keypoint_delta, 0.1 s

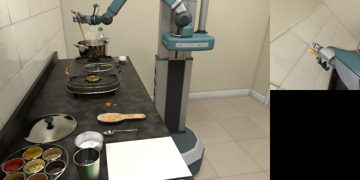R -417 153 1433, -85 1 -53, -53 13 84, 0, tips 65 96 80, 23 46 56, 5 45 53. Base. Camera 1343, 0 41 91, 100 0 0

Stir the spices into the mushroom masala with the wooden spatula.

R530500472508499491506499490t499501500i500502499m500503498 B500500500
